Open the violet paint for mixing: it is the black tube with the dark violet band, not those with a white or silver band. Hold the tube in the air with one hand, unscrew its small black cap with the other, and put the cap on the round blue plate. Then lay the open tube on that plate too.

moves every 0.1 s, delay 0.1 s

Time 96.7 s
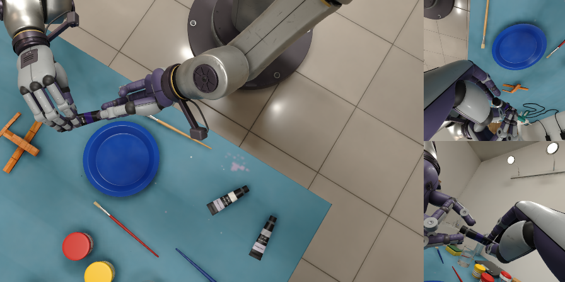C580 R434685290540550423509414449002t516539637i523558638m505557637r488555632 L450686295404510473500407464020t517468637i524432638m505430638r489469588

Lt500494500i499507500m500505500
Lt500495500i499507500m500505500
Lt500499499i500502499m500505500
Lm500505500
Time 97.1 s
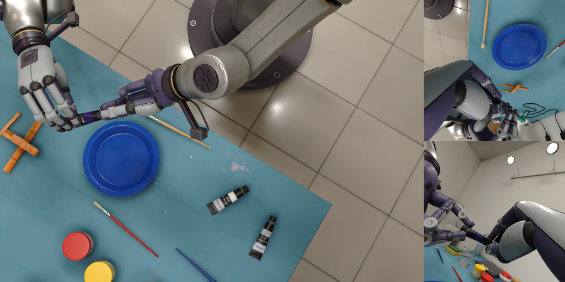C580 R434685290540550423509414449002t516539637i523558638m505557637r488555632 L450686295404510473500407464011t516464638i523437639m505436638r489469588

Lm500505500
Lm500506500
Lt501491498i499506498m500503498r500501499
Lt501484495i499509497m500505496r500502495
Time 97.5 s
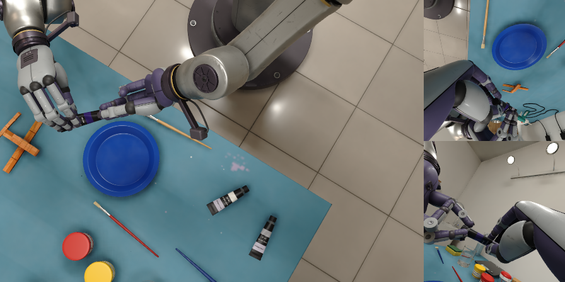C580 R434685290540550423509414449002t516539637i523558638m506557637r488555632 L450686295404510473500407464009t516465637i523437638m506441639r489469588

Lt502482495i499510497m500505496
Lm500506496r500501495
Lr500501495
Lt501485495r500501495
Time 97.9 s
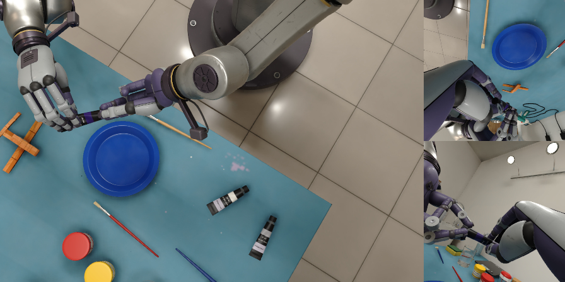C580 R434685290540550423509414449002t516539637i523558638m506557637r488555632 L450686295404510473500407464006t517462637i523438638m506440637r489471583

Lr500501495
Lr500501495
Lr500501495
Lr500500495
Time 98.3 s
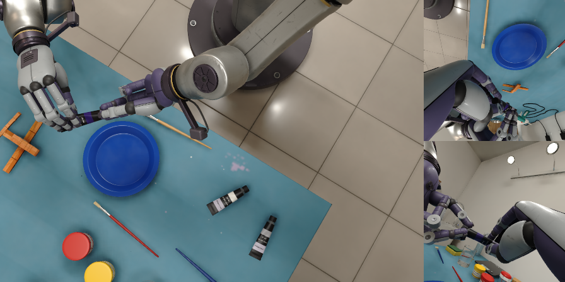C580 R434685290540550423509414449002t516539637i523558638m506557637r488555632 L450686295404510473500407464006t517462637i523438638m505440637r489473575

hold
Lm500506497r500500497
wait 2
Lt500492498i500505498m500503499
Lt500499500i500499500m500500499r500500501
Lt500501500m500499500
Lt500501500i500499500m500499500
Lt500502500i500498500m500498500
Lt500502500i500497500m500497500
Lt500506500i501491500m500491500r500499506
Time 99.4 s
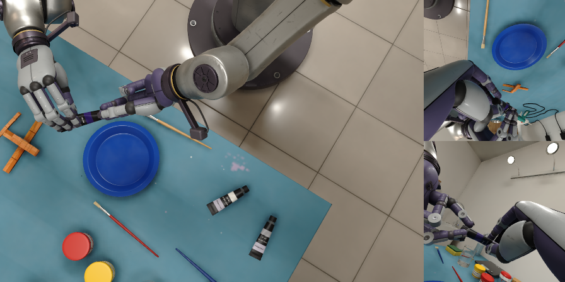C580 R434685290540550423509414449002t516539637i523558638m505557637r488555632 L450686295404510473500407464012t517465637i524435639m505437638r489472572

Lt500504499i501494499r500499510
Lt500501500m500495500r500498510
Li500500499r500498510
hold
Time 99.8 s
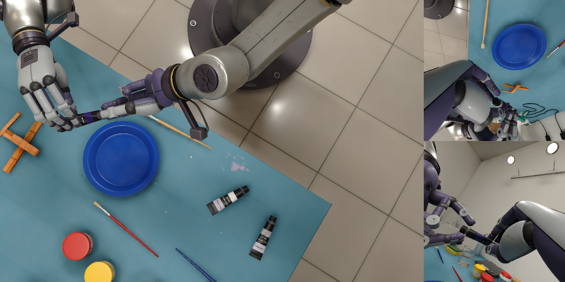C580 R434685290540550423509414449002t516539637i523558638m505557637r488555632 L450686295404510473500407464023t517469637i524428638m506430638r489471582

Lr500499505
hold
L500500501
hold
hold
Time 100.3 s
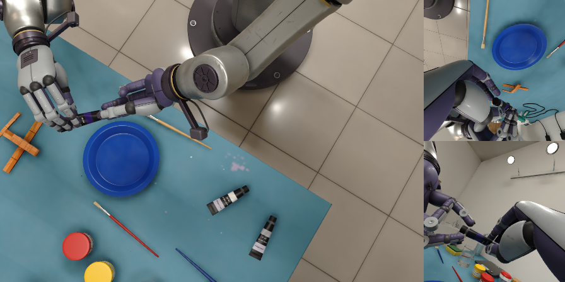C580 R434685290540550423509414449002t516539637i523558638m505557637r488555632 L450686295404510473500407464022t517468637i524429637m505430638r489470588

hold
Lt500494500i500504500m500505500
hold
Lm500505500
Lt500499499i500504500m500505500
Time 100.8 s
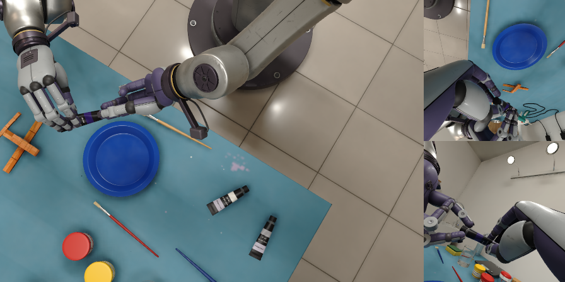C580 R434685290540550423509414449002t516539637i523558638m506557637r488555632 L450686295404510473500407464014t517463637i524432637m506434638r489470588

Lm500505500
Li500504500m500505500
Lt500501500i500499500m500505500
Lm500505500
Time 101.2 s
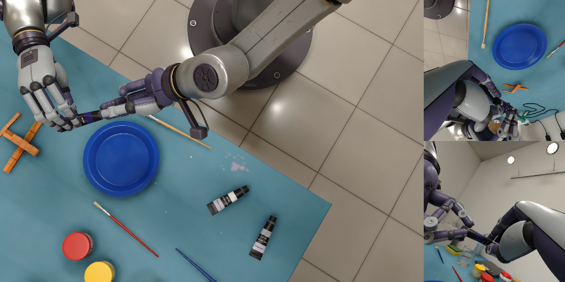C580 R434685290540550423509414449002t516539637i523558638m505557637r488555632 L450686295404510473500407464010t516464637i524435638m505440638r489470588

Lt500496499i500502499m500501499
Lt501489497i499506498m500503497r500501496
Lr500502495
Lr500501495
Lt501489497i499507498m500504498r500501495
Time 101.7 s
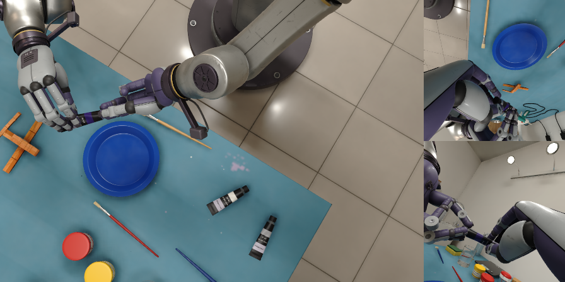C580 R434685290540550423509414449002t516539637i523558638m505557637r488555632 L450686295404510473500407464006t517462636i524435637m505442636r489471583

Lt501487496i499508498r500501495
Lm500504498r500501495
Lt502486495i499509497m500505498r500501495
Lt502485495i499510497r500501495
Lr500501495
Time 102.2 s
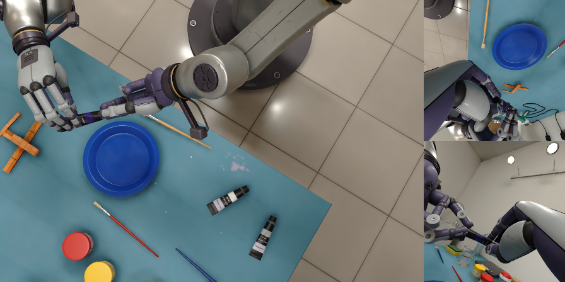C580 R434685290540550423509414449002t516539637i523558638m506557637r488555632 L450686295404510473500407464005t516461636i524436638m506443636r489473576

Lt502485495r500500496
Lt502484495i499511496m500505497r500500497
Lr500499497
hold
Lt503483494
L500500499502499501500t503479492i499514495m500507497
L500501497506499502500t503477491i499514494m500508496
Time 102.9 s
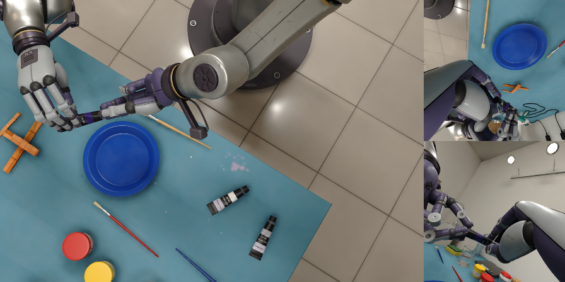C580 R434685290540550423509414449002t516539637i523558638m505557637r488555632 L450686295404510473500407464005t516461636i524436638m506443636r489472570

L501502497510499503500t503476491i499516494m500509496
L501502498514499504500t504475490i499517493
L501501499517498505500
L500501499518498505500m500509495
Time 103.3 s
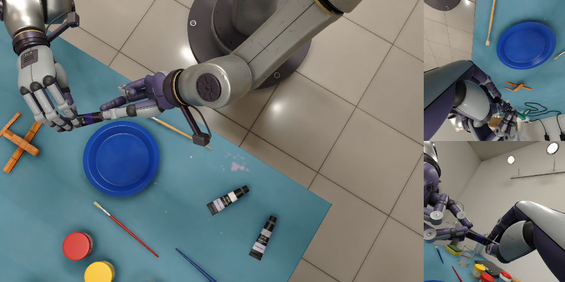C580 R434685290540550423509414449002t516539637i523558638m505557637r488555632 L450687294404510473505414448004t515461636i524436638m506443637r489472570

L500500499514498504500m500510495
L500501499507499502500
hold
hold
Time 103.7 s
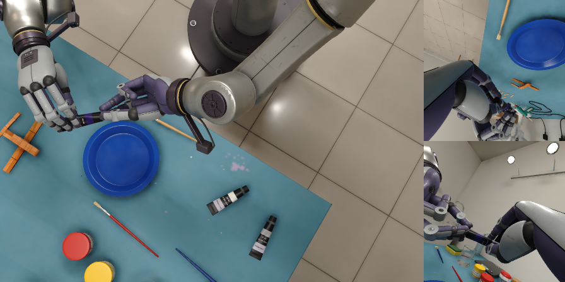C580 R434685290540550423509414449003t516539637i523558638m505558637r488555632 L450687295404510474510424436004t513460636i523437638m506443637r489472570

Lt508475490
L500500499503499501500
L500500499506499502500
L500500499508499502500
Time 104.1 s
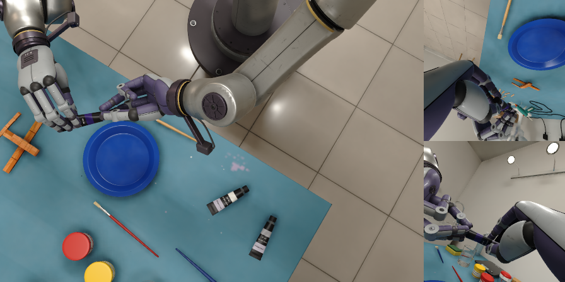C580 R434685290540550423509414449003t516539637i523558638m506558637r488555632 L450687295404510474511427433004t514460636i523437638m505443637r489472570

L500500500509499502500
L500501500508499502500t509475490m500509495
Lm500506496
Lt510476490i498518492m500502498
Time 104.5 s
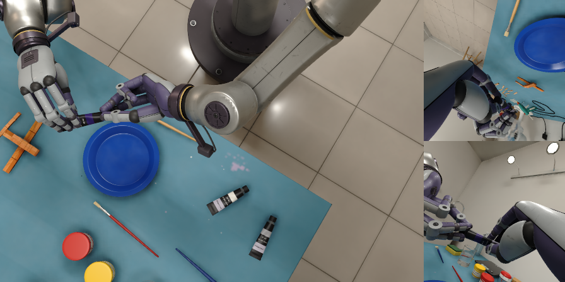C580 R434685290540550423509414449003t516539637i523558638m505558637r488556632 L450687294404511473513434426000t514459635i524435638m506451633r489472570

Li498521491m500497502
Lt509480492i498520492m500495504
L501500499502500501500t509478491i498522491m500496503
L501500498505499502500m500498502
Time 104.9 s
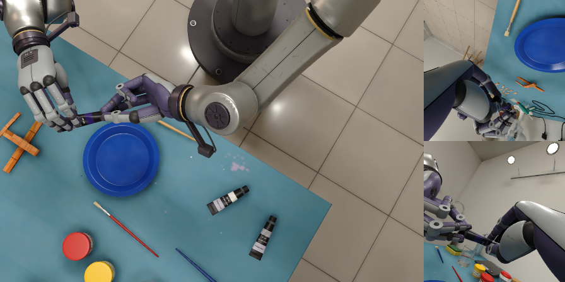C580 R434685290540550423509414449003t516539637i523558638m506558637r488556633 L450687294404510474514435425000t515458635i524434638m506449635r489472570

L501500497509499502500m500499501
L501500498510499503500
L501501499508499503500
hold
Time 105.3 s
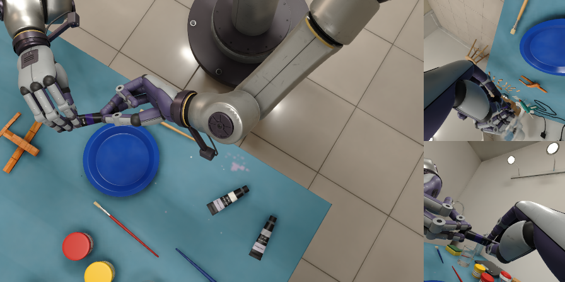C580 R434685290540550423509414449003t516539637i523558638m506558637r488556632 L450687294404510473517446418000t515458635i524434638m506449635r489472570

hold
hold
L500500499504499501500
L500500499508499502500t510478491i498523490m500498501
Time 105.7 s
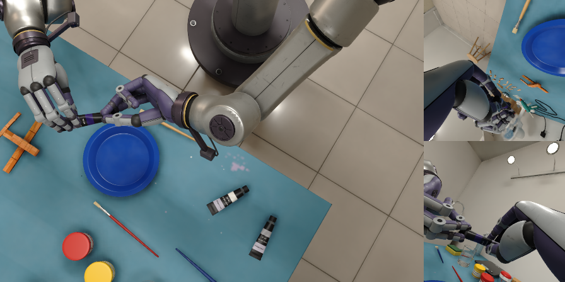C580 R434685290540550423509414449003t516539637i523558638m505558637r488556632 L450687294404510473518448416000t515458635i524434638m505449635r489472570

L501501499509499503500
L501501500509499503500
hold
hold
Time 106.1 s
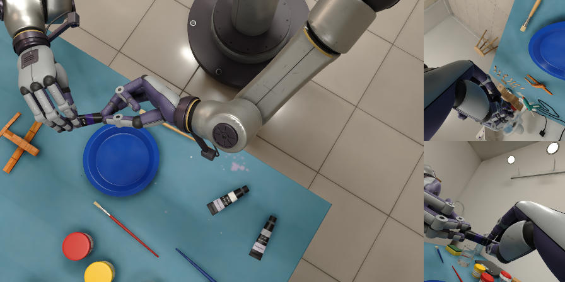C580 R434685290540550423509414449003t516539637i523558638m506558637r488556633 L450687294404510473520458411000t514458635i524434638m506449635r489472570

L500500499t511478491m500497502
hold
L500500500501500500500
L500500500504499501500
L500501500508499502500
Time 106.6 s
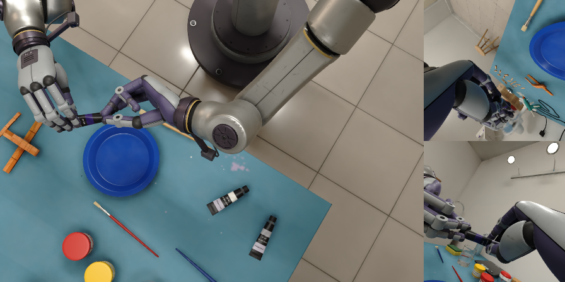C580 R434685290540550423509414449003t516539637i523558638m506558637r488556633 L450687293404510473521460411000t515458635i524434638m505449635r489472570

L501501500509499503500
L501501500508499503500t512478491m500496503
L500501500506499502500
hold
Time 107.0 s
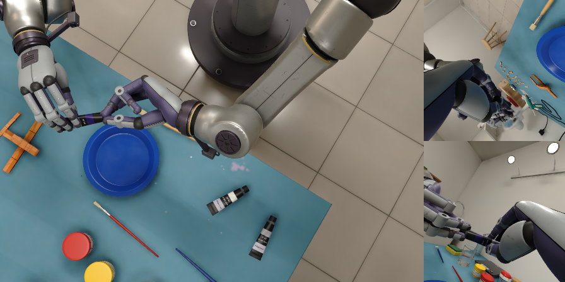C580 R434685290540550423509415449003t516539637i523558638m506558638r488556633 L450687293404510473523471407000t515458635i524434638m506449635r489472570

hold
L500501500504500501500
L500501500507500502500
L500501500509499502500t513478490
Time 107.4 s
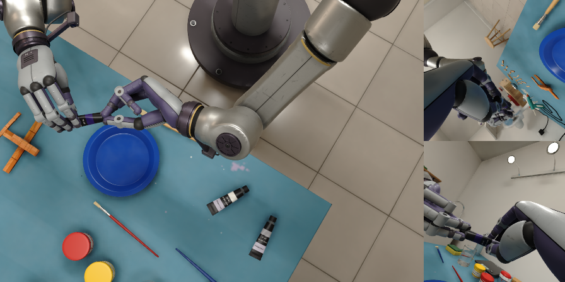C580 R434685290540550423509415449003t516539637i523559638m505558638r488557633 L450687293404510474524477406000t515458635i524434638m505449636r489472570

Rt503525490r501494497 L500500500509499502500
L500501500506499502500
hold
Lt514478491i498522491
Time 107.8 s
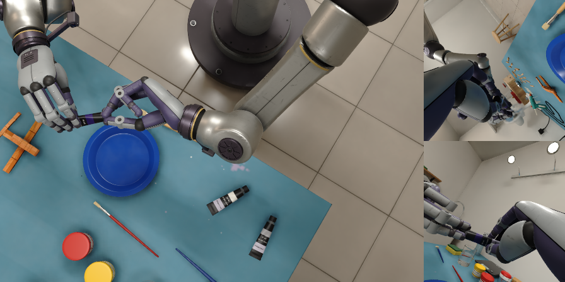C580 R434685290540550423509415449003t516539636i523559638m506558638r488557633 L450687294404510473525485404000t515458635i524434638m505448636r489472570

hold
L500501500501500500500
L500501500504500501500
L500501500508499502500t514478490i498523490m500496502
L499501500509499502500
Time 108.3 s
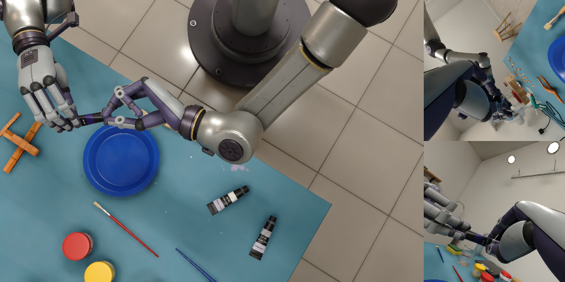C580 R434685290540550423510415449003t516539636i523559638m506558638r488557633 L450687293404510473526490404000t515458635i524434638m506448636r489472570

L499501501509499502500
L500501500506499502500t512479492i498522491m500508494
hold
hold
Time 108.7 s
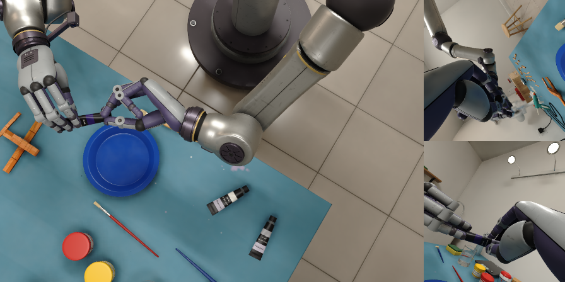C580 R434685290540550423510415449003t516539636i523559638m506558638r488557633 L450687294404510473527499404000t516458636i524435638m506450634r489472570

hold
L500500501t506489496i499511496m500502499
L500499502t500499500i500499500m500499501
L500497502t500501500m500498501
